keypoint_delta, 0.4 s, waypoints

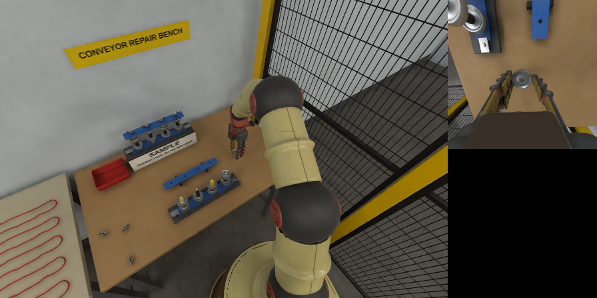R 66 851 653, 0 100 0, -54 0 84, 47. Base. Camera 938, 0 79 62, 100 0 0

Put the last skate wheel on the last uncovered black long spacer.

R484418482495500507506501490 B500500500
